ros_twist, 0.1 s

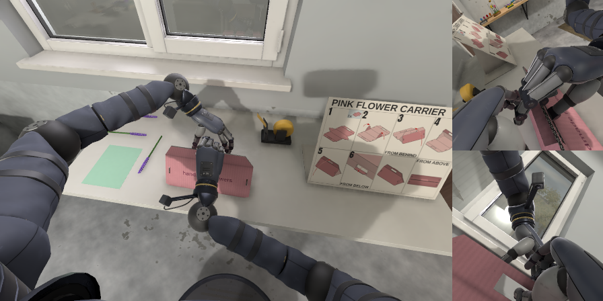R 513 123 907, 89 6 -45, 45 3 89, 19, tips 15 22 124, 15 70 125, 7 43 73, -9 40 65, -21 39 58. L 531 117 879, -19 1 -98, 4 100 0, 96, tips 15 12 123, 21 -105 124, 4 -106 125, -12 -107 122, -28 -104 102. Base. Head 8 50. Camera 127 11 1365, 64 9 -77, 14 -99 0

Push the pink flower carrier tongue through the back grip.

right_twist: {linear: {x: -0.044, y: -0.001, z: 0.005}, angular: {x: 0.00, y: 0.00, z: 0.00}}
right_gripper: {position: 0.020}
right_thumb: {thumb_x: 0.000, thumb_y: 0.000, thumb_z: 0.000}
right_index: {index_x: 0.000, index_y: 0.000, index_z: 0.000}
right_middle: {middle_x: 0.000, middle_y: 0.000, middle_z: 0.000}
right_ring: {ring_x: 0.000, ring_y: 0.000, ring_z: 0.000}
right_little: {little_x: 0.000, little_y: 0.000, little_z: 0.000}
left_twist: {linear: {x: 0.000, y: 0.000, z: 0.000}, angular: {x: 0.00, y: 0.00, z: 0.00}}
left_gripper: {position: 0.096}
left_thumb: {thumb_x: 0.000, thumb_y: 0.000, thumb_z: 0.000}
left_index: {index_x: 0.000, index_y: 0.000, index_z: 0.000}
left_middle: {middle_x: 0.000, middle_y: 0.000, middle_z: 0.000}
left_ring: {ring_x: 0.000, ring_y: 0.000, ring_z: 0.000}
left_little: {little_x: 0.000, little_y: 0.000, little_z: 0.000}
cmd_vel: {linear: {x: 0.000, y: 0.000}, angular: {z: 0.00}}
head: {pan: 0.00, tilt: 0.00}
